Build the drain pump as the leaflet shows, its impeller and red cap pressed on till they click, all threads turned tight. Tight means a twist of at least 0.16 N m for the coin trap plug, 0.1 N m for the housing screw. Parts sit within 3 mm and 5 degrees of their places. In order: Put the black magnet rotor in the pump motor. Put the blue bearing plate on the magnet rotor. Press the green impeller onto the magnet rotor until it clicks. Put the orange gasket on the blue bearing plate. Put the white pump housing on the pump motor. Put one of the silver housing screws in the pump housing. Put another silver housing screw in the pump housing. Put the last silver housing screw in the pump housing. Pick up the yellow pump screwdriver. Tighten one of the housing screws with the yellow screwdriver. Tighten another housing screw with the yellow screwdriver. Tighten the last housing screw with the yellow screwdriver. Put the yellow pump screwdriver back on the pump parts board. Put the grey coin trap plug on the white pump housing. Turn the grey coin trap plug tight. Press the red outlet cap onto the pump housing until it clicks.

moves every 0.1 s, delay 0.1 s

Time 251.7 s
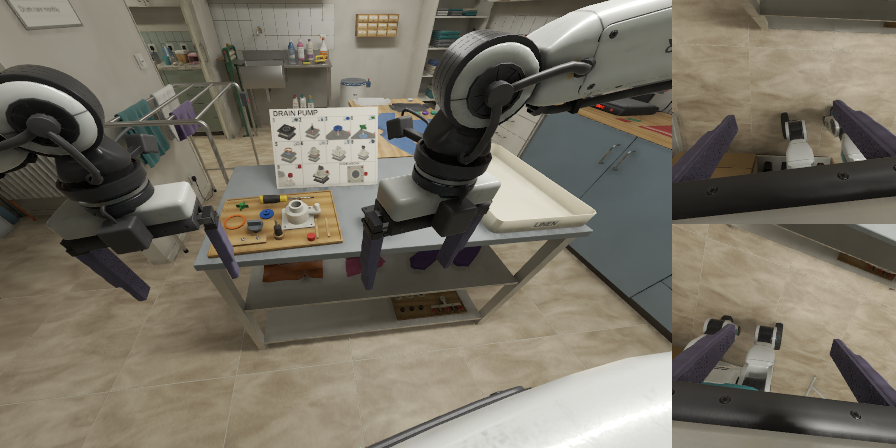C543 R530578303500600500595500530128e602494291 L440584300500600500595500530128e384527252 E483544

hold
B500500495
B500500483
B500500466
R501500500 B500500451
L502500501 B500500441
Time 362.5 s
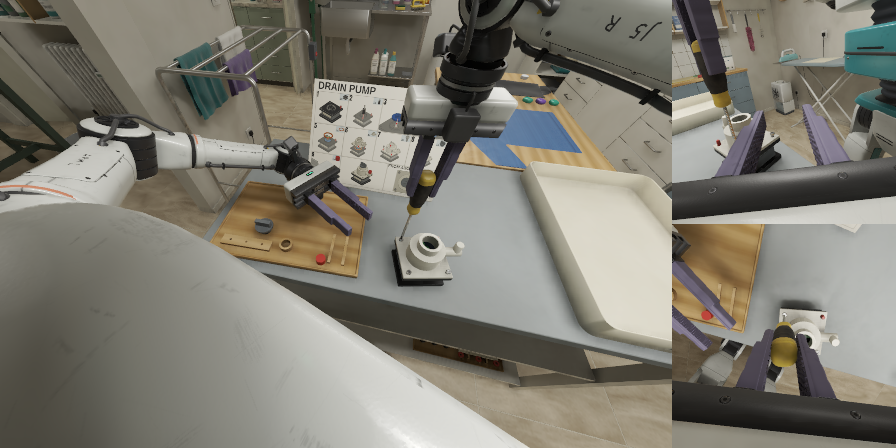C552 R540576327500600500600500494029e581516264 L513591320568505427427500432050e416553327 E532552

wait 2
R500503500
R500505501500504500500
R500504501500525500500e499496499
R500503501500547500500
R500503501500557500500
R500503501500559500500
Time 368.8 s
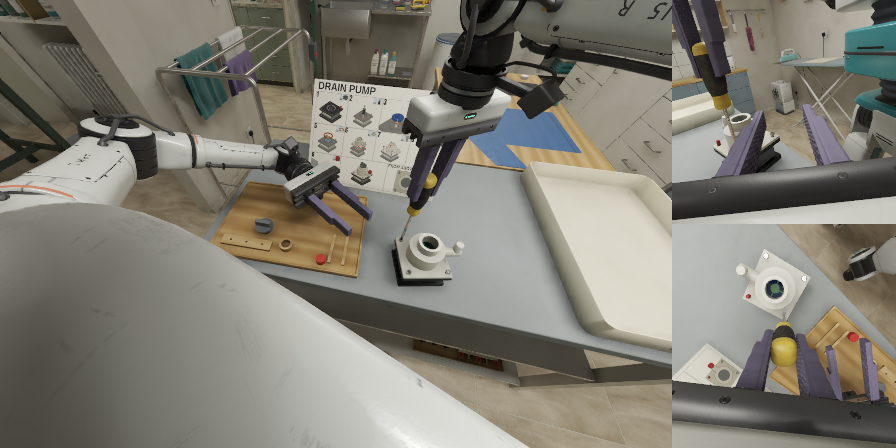C552 R541577327499600500403499475029e579507262 L513591320568505427427500432050e416553327 E532552

R500503500500560499500
R500503500500559499500
R500503500500559500500
R500503500500560500500
R499503500500560499500e490489498
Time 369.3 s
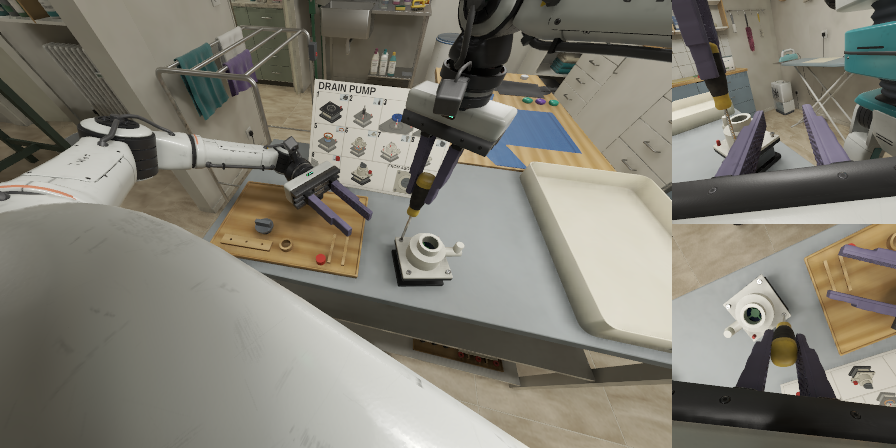C552 R541577327499600500435500576029e577502261 L513591320568505427427500432050e416553327 E532552

R499503500500560499500
R499503500500556500500
R500503500500535500500
hold
R500503500500503500500
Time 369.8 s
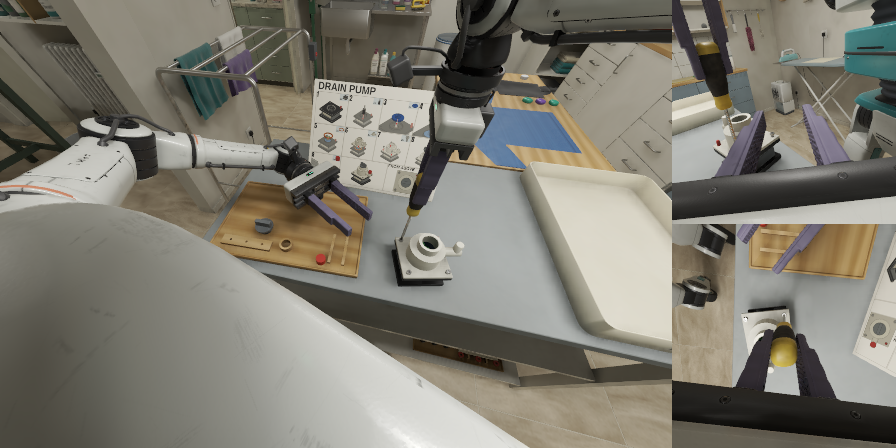C552 R540577327500600500525500597029e573497260 L513591320568505427427500432050e416553327 E532552

hold
hold
R500500500499475500500
R501497500499450500500
R501497499500443500500
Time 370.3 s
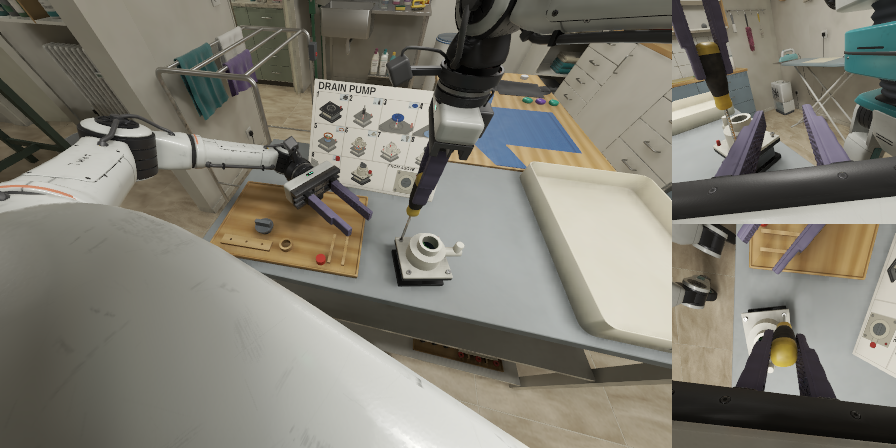C552 R540577327500600500512500599029e573498260 L513591320568505427427500432050e416553327 E532552

R501498499500442500500
R501500500500442500500e506507501
R501500501500442500500
R501500500500441500500
R501499500500441501500
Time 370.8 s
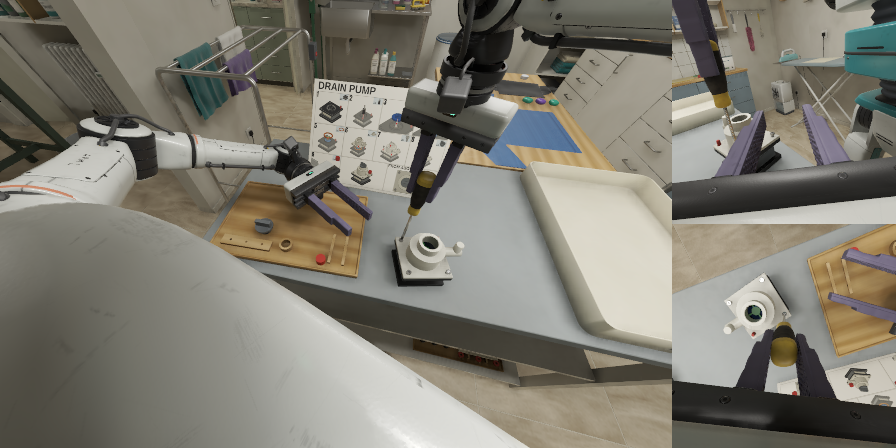C552 R541576327500600500423500564029e577503261 L513591320568505427427500432050e416553327 E532552

R500500500500442500500
R500500501500442500500
R500500501500441500500
R501500501500441500500
R500500500500442500500
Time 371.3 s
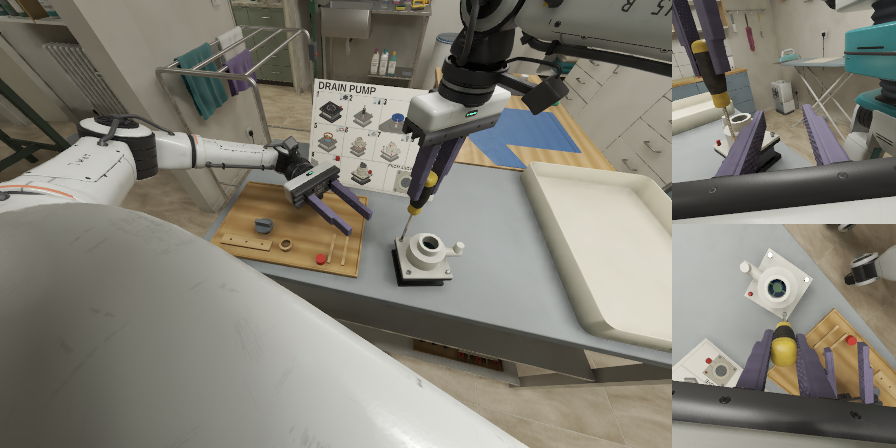C552 R541576327500600500414500449029e580508262 L513591320568505427427500432050e416553327 E532552

R499500501500442500500e500505502
R500500501500441500500
R500500501500441500500
R500500500500442500500
R499500500500442500500
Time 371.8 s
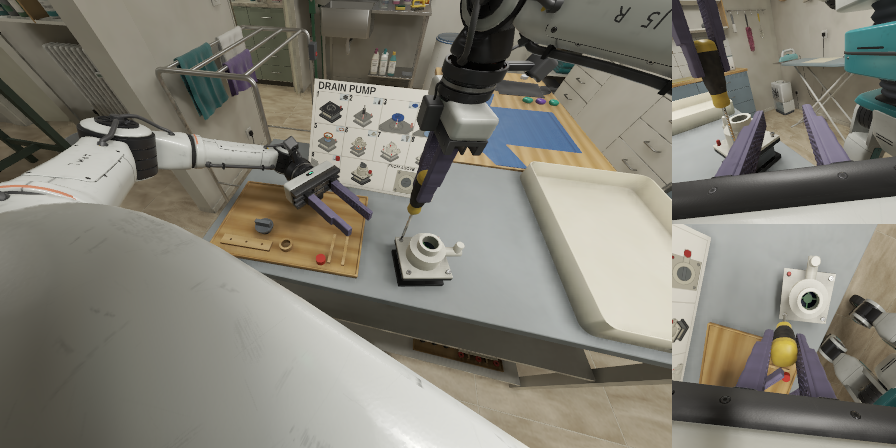C552 R541576327500600500509500400029e581512263 L513591320568505427427500432050e416553327 E532552

R499500500500441499500
R499500500500441499500
R499503500500441500500
R499506500500450500500
R500504500500491500500
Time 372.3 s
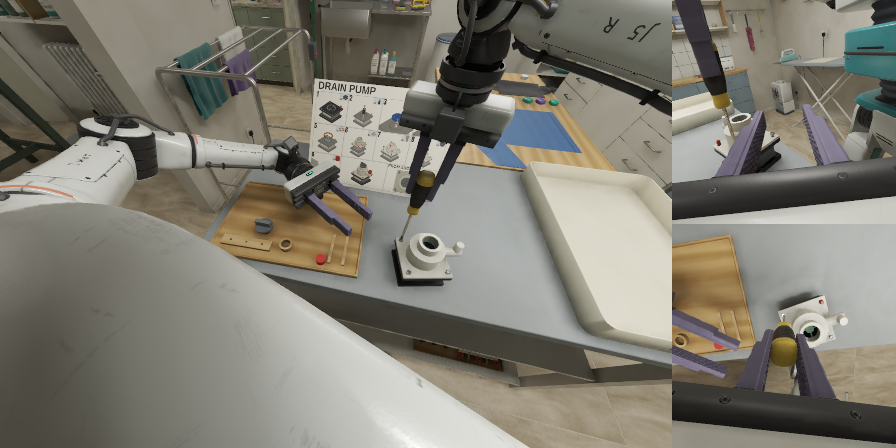C552 R541577327500600500594500465029e581516264 L513591320568505427427500432050e416553327 E532552

R500504501500535500500e499495499
R501503501500555500500
R501503501500560500500
R501503500500560500500
R501503500500560500500
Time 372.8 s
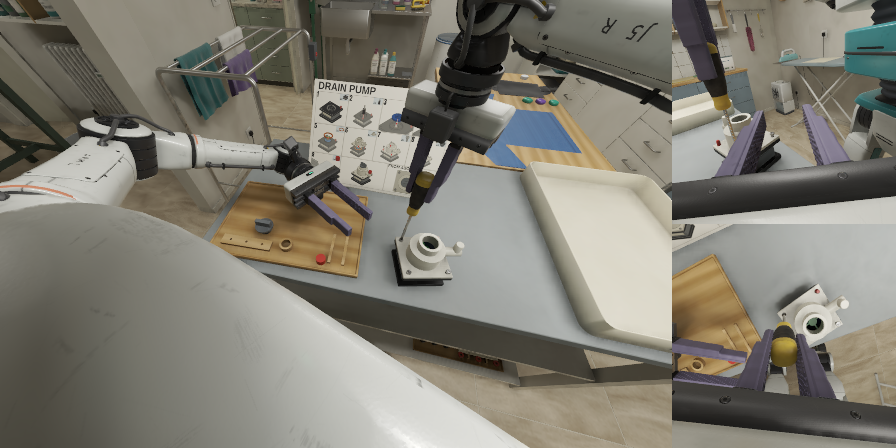C552 R541577327500600500565500424029e581514264 L513591320568505427427500432050e416553327 E532552

R501503500500560499500
R500503500500560499500
R500503499500560499500
R501503499501560500500e500491497
R501503499501560500500
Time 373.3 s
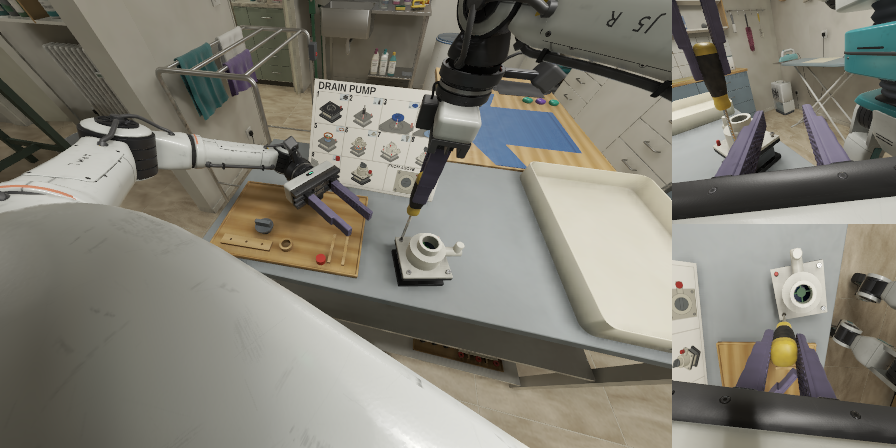C552 R541577327500600499470499405029e580511263 L513591320568505427427500432050e416553327 E532552

R500503500500560500500
R500503500500560499500
R500503500500560499500
R500503500500560500500
R500503500500560500500e495488497
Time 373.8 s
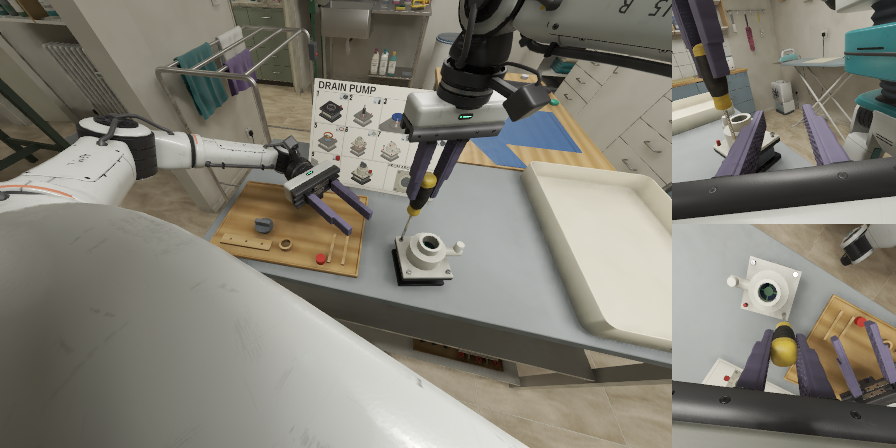C552 R541577327500600500401500486029e579507262 L513591320568505427427500432050e416553327 E532552

R499503500500559499500
R499503500500559499500
R500503500500560500500
R500503500500560500500
R499503500500560499500
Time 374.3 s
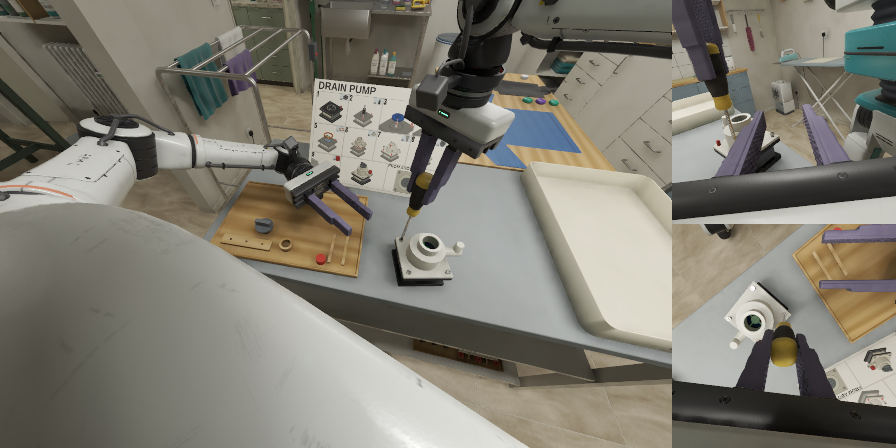C552 R541577327500600500454500589029e576501261 L513591320568505427427500432050e416553327 E532552

R499503500500552499500
R500500500500510500500
R501497500500466500500
R501496500500446500500
R501498499500442500500
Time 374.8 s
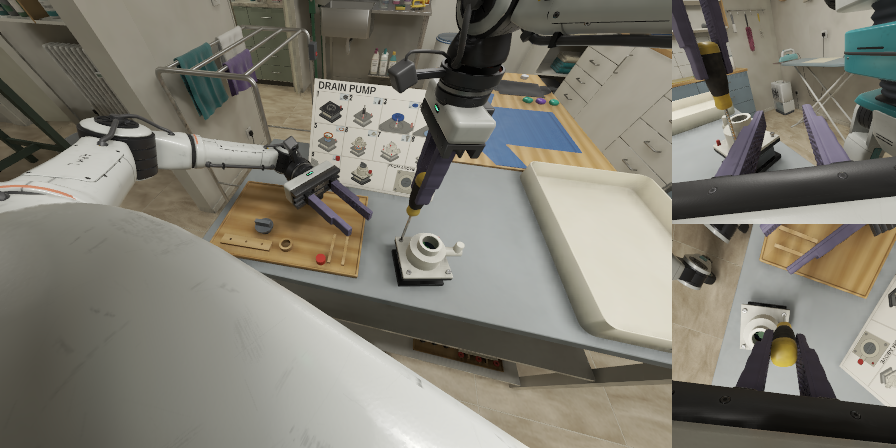C552 R540576327500600500490500600029e575499260 L513591320568505427427500432050e416553327 E532552

R501500500500442500500
R500500500500442500500e504507502
R500499501500442500500
R501500500500441500500
R501500500500441500500
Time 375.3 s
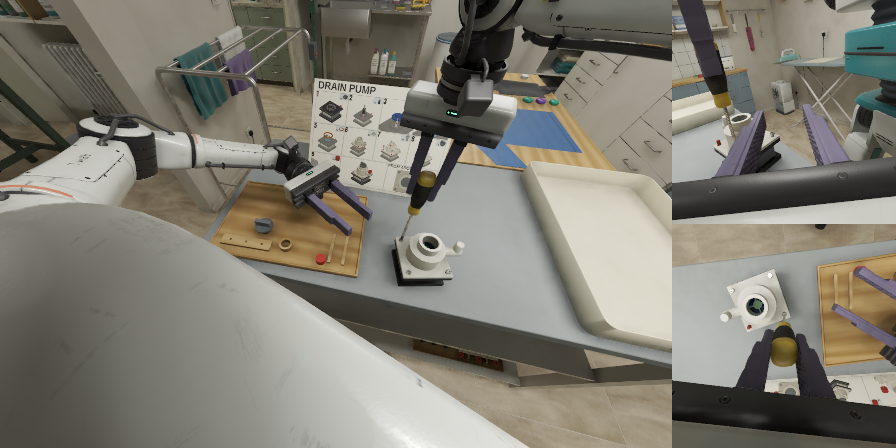C552 R541576327500600500406500535029e578504261 L513591320568505427427500432050e416553327 E532552

R501500500500442500500
R500500501500442500500
R499500501500441500500
R500500501500441500500
R500500501500441500500e500505502
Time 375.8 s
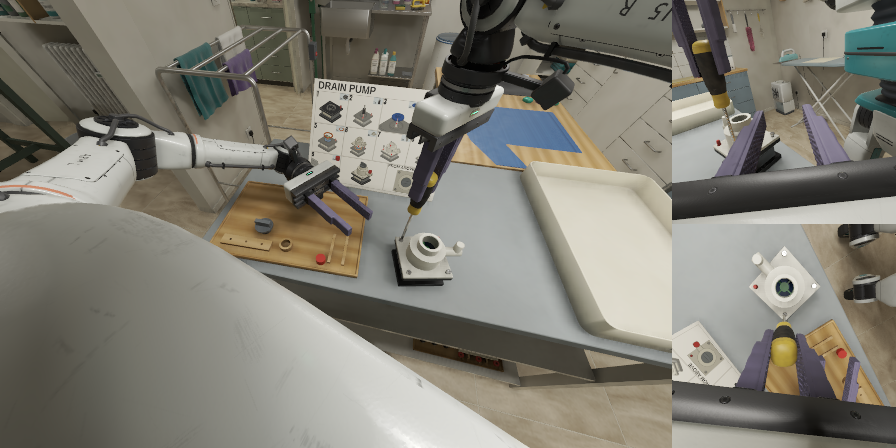C552 R541576327500600500428500431029e580509262 L513591320568505427427500432050e416553327 E532552

R500500500500442500500
R499500500500442500500
R499500500500441500500
R500500501500441499500
R499500500500442499500
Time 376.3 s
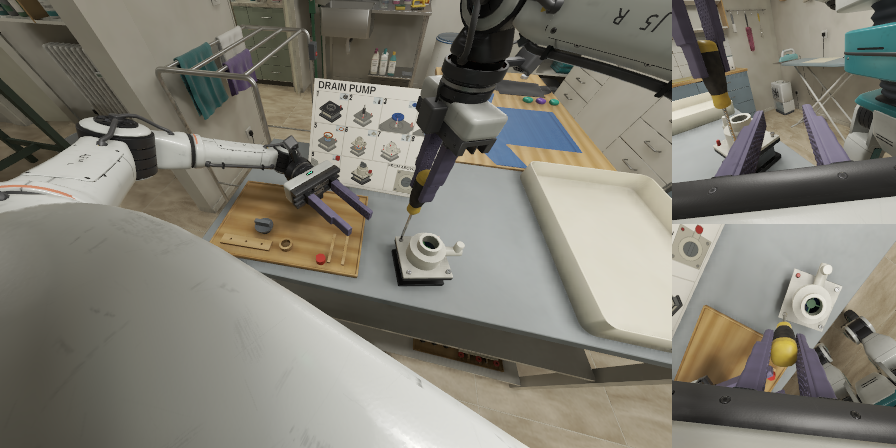C552 R541576327500600500531500405029e581513263 L513591320568505427427500432050e415553327 E532552

R499500500499442500500
R499499500499441500500
R499500500500445500500
R499500499500466500500
hold
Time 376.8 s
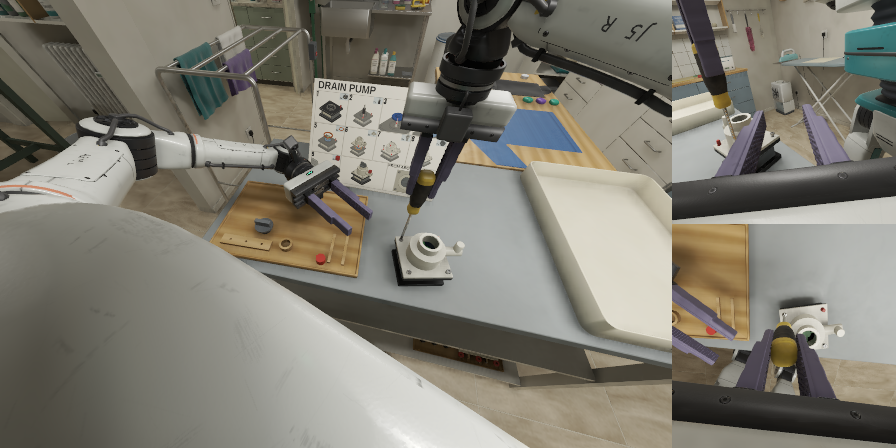C552 R540576327500600500599500484029e581516264 L513591320568505427427500432050e415553327 E532552

R500500500500498500500
hold
hold
R500503500
R500505500500504500500
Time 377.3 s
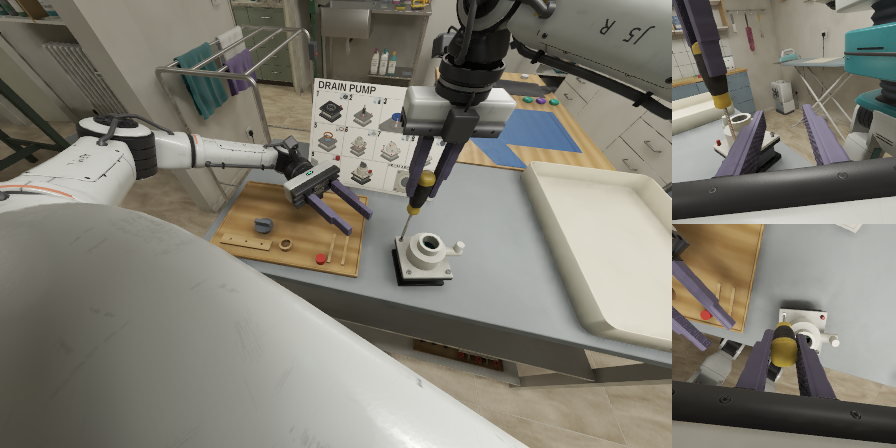C552 R540576327500600500600500495029e581517264 L513591320568505427427500432050e415553327 E532552

R500504501500525500500e500497499
R500503501500547500500e499494499
R501503501500556500500
R501503500501558500500
R501503500501558500500
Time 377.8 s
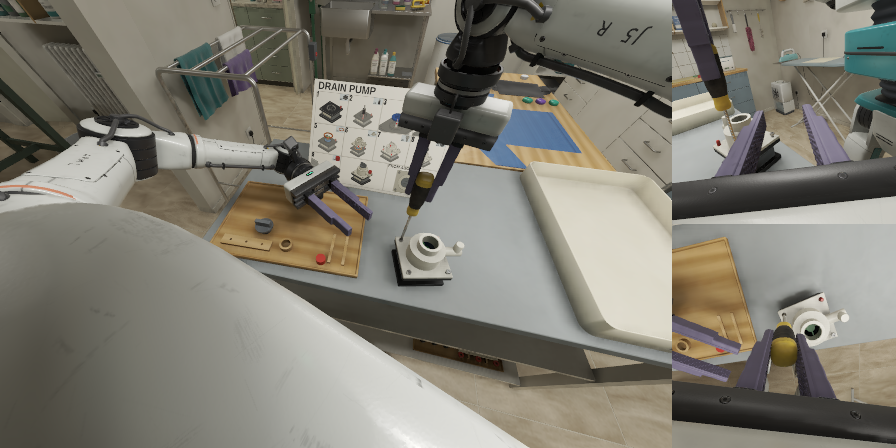C552 R541577327500600499580500441029e580515264 L513591320568505427427500432050e416553327 E532552

R501503500500558500500
R501503501500559500500
R501504500500559500500
R501506500500559500500
R500508500500558500500e499493498
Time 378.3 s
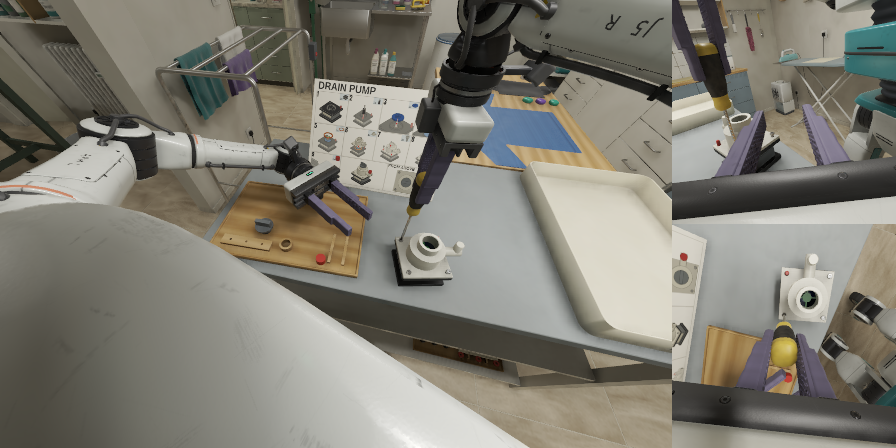C552 R541577327500600500483500401029e581513264 L513591320568505427427500432050e416553327 E532552

R500508500500558500500
R500508500500559499500
R500508500500559500500
R500508500500558500500
R500508500500554500500
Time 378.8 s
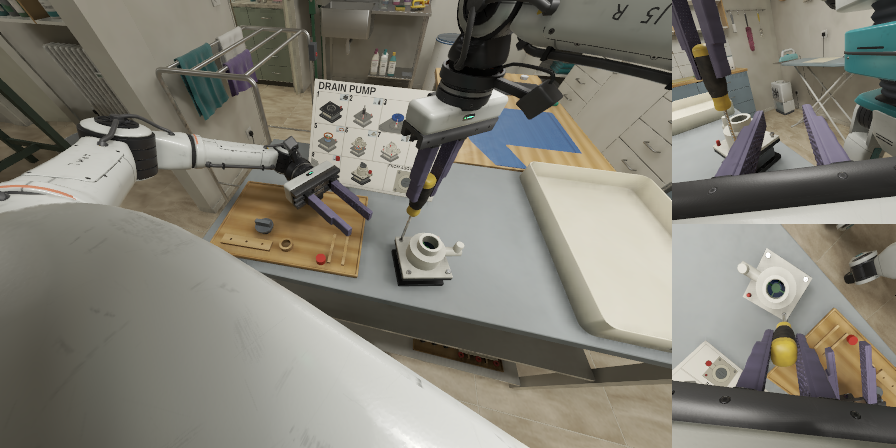C552 R541577327500600500404500471029e580508263 L513591320568505427427500432050e416553327 E532552

R500508500500549500500
R500508500500547500500
R499508500500544500500
R499508500500528499500
R500508500500511500500
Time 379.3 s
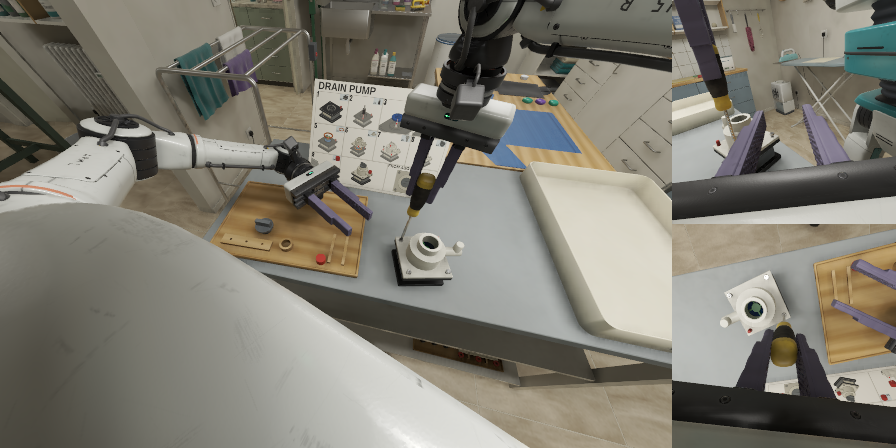C552 R541577327500600500419500559029e578505262 L513591320568505427427500432050e416553327 E532552

hold
hold
R500502501500499500500
R500495501500494500500
R500490500500477500500
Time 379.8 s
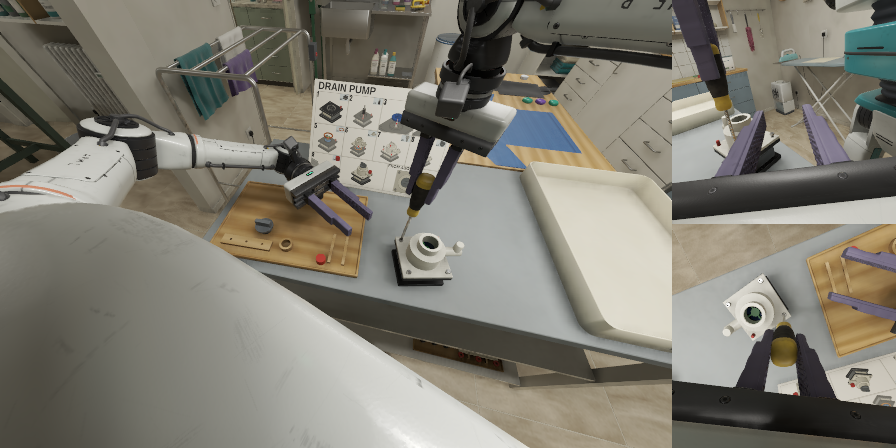C552 R541577327500600500424500565029e578504262 L513591320568505427427500432050e416553327 E532552

R500487498500460500500
R498490495500449500500e502499499
R495494492500445500500
R493496490500444500500
R493498489500443500500
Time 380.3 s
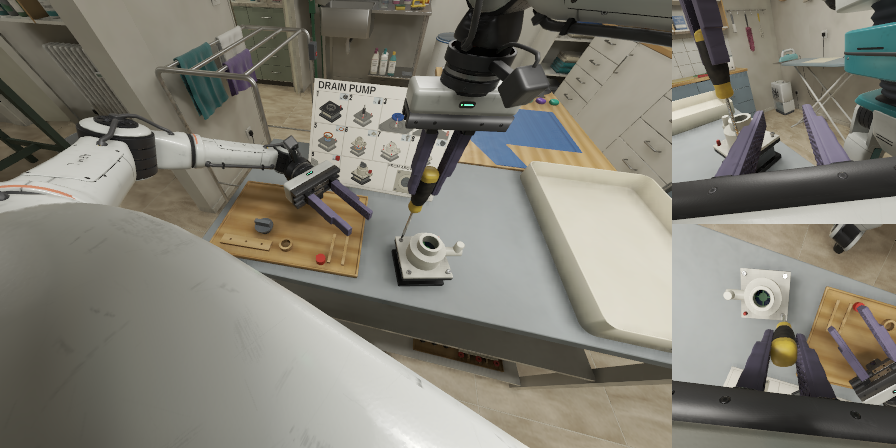C552 R540572324500600500400500495029e579504260 L513591320568505427427500432050e416553327 E532552

R493500488500443500500
R494501488499443500500
R497500487499443500500
R499500487500443500500
R501500486500443500500e511504496
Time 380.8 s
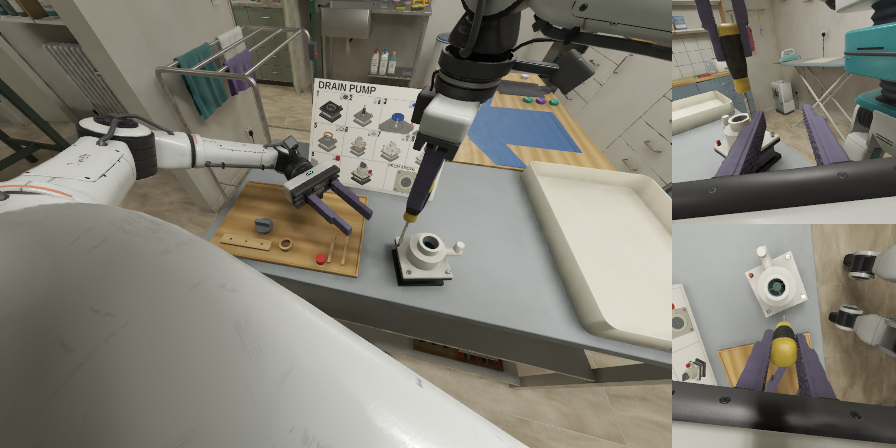C552 R537572318500600500458500409029e584507260 L513591320568505427427500432050e416553327 E532552

R503501486499443500500e511504495
R503501487499443500500
R505501488499443500500
R506500488500443500500
R506501487500444500500
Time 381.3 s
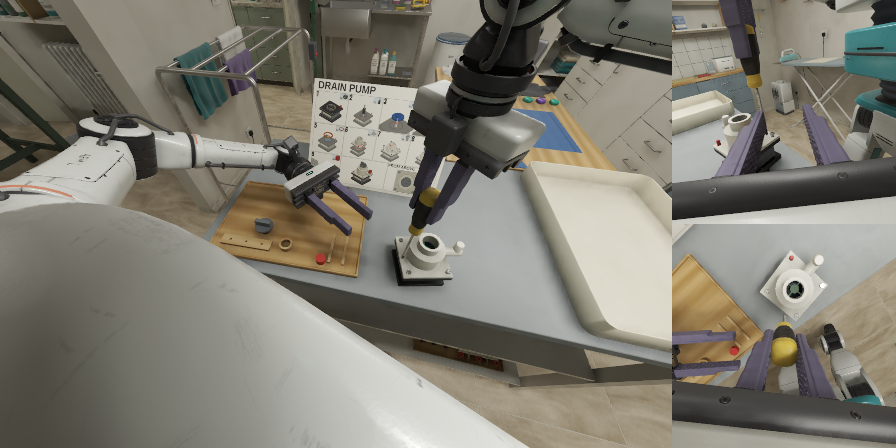C552 R538572311500600500562500421029e591511257 L513591320568505427427500432050e416553327 E532552

R506501488499447500500
R506501490499453500500
R503500495500472500500
R501500498500491500500
hold
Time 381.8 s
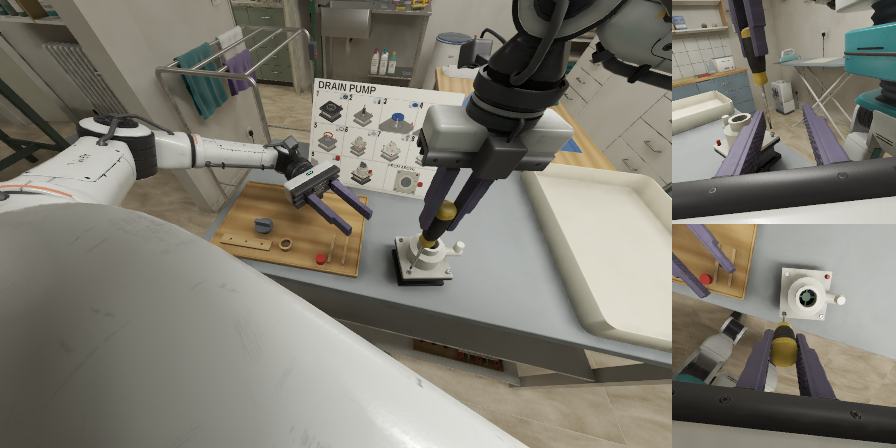C552 R541572305500600500600500496029e596516255 L513591320568505427427500432050e415553327 E532552

R500500500500500500500
hold
R500504500
R500508500
R500510500
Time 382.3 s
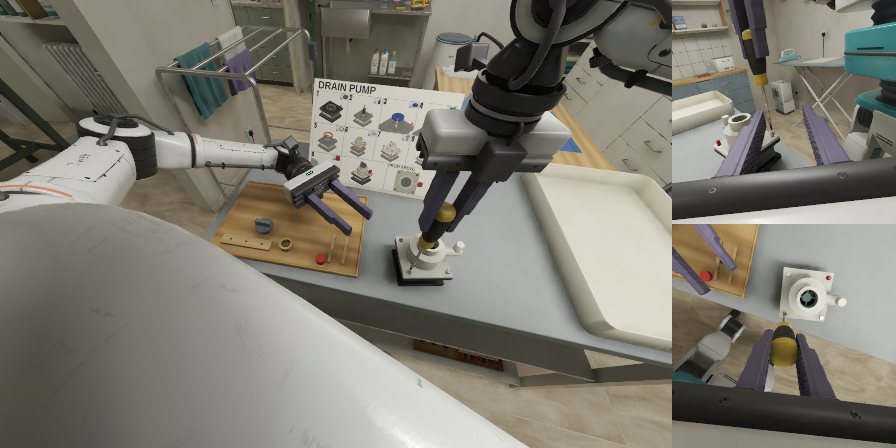C552 R541574305500600500600500498029e596516255 L513591320568505427427500432050e416553327 E532552

R500508500500504500500
R500505500500523500500e500495499
R500504501500544500500
R501504501500554500500
R501503500500556500500
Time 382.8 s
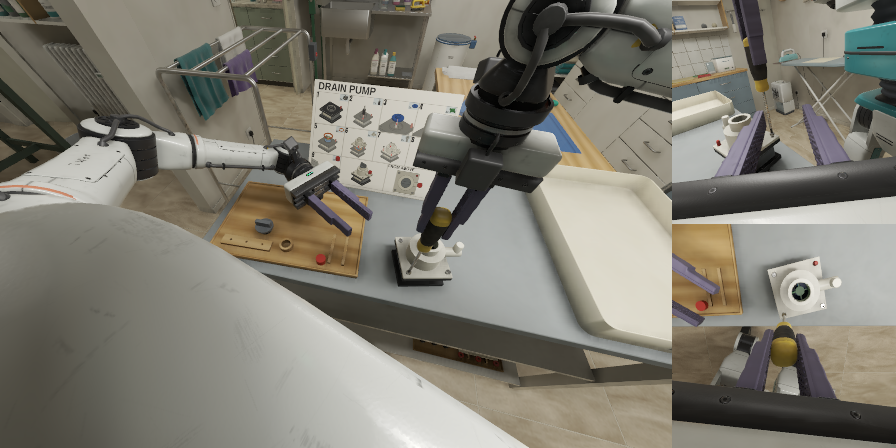C552 R541576305500600500589500454029e597515255 L513591320568505427427500432050e416553327 E532552

R501503500500556500500
R501503500500556500500
R501503500500557500500e499491497
R501503500500557500500
R500503500500556500500
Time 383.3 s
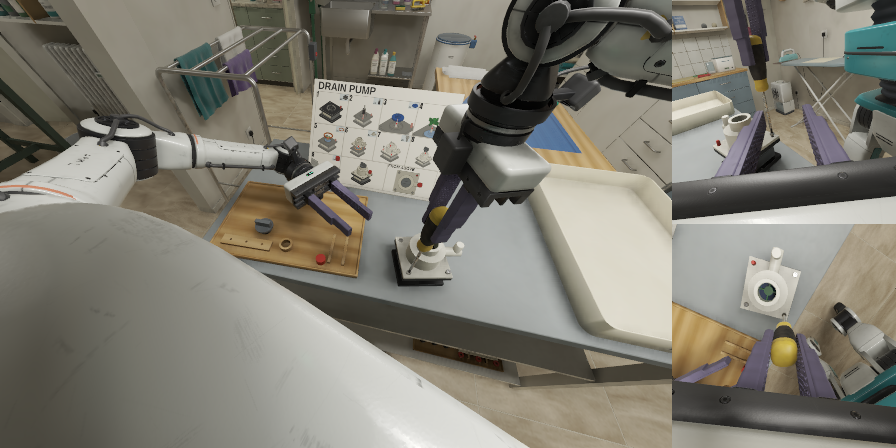C552 R542576305500600500503500400029e596511254 L513591320568505427427500432050e416553327 E532552

R500503500500556499500e497488497
R500503499500556499500
R500503499501556500500
R501503499500556500500
R500503500500556500500e495487497
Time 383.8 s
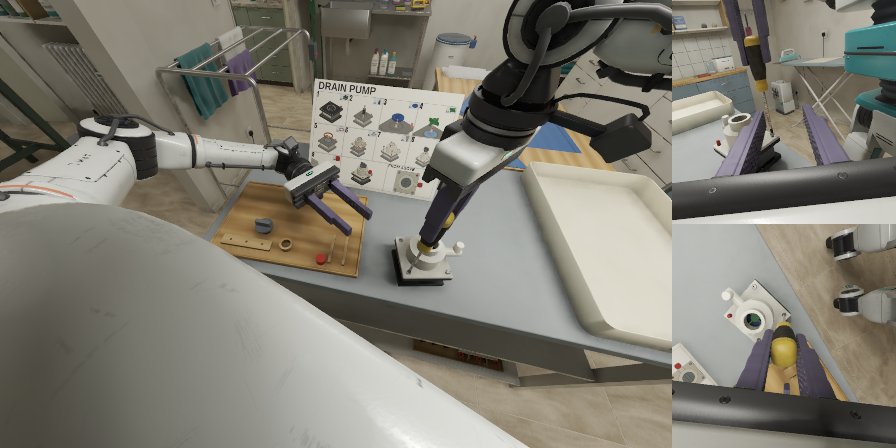C552 R542576305500600500414500449029e595505252 L513591320568505427427500432050e416553327 E532552

R500503500500556499500
R499503499500556499500
R500503499500557500500
R500503500500557500500
R499503500500556499500e489484497
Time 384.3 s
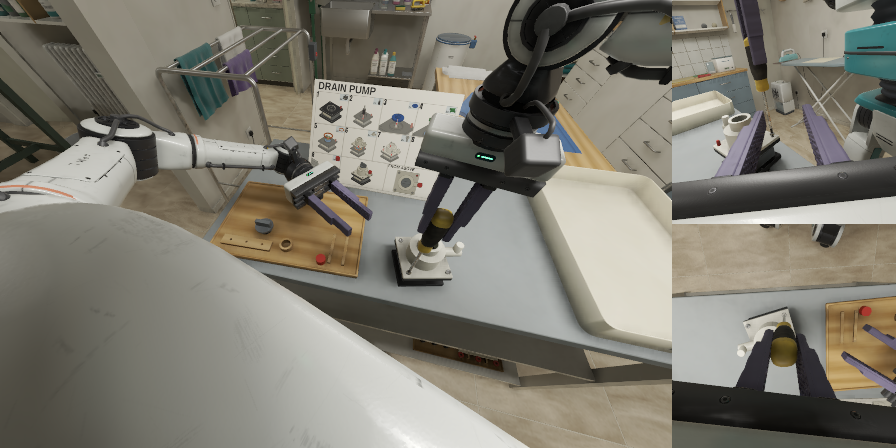C552 R541576305499600500414499551029e592498250 L513591320568505427427500432050e416553327 E532552

R499503500500556499500
R499503500500556500500
R500503500500548500500
R500500500500508500500
R500497500500465499500
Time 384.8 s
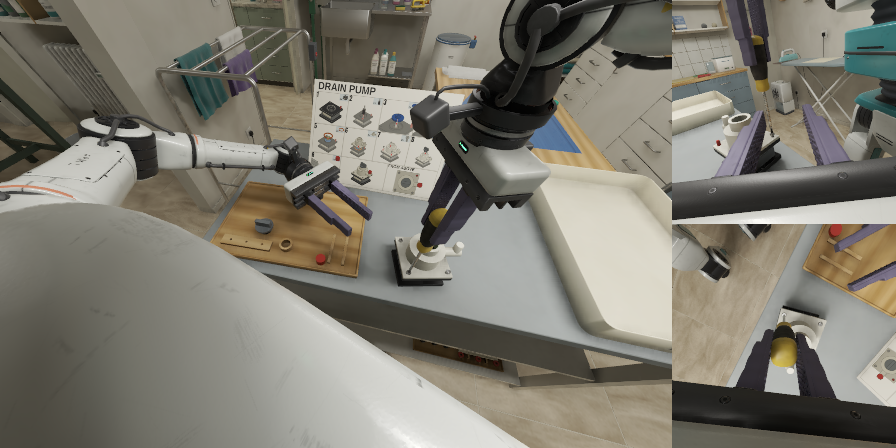C552 R541576305500600500487500599029e587491248 L513591320568505427427500432050e416553327 E532552

R501497500500445500500
R501498500499442500500e508513504
R501499500500442500500
R500499501500442500500
R500500500500441500500
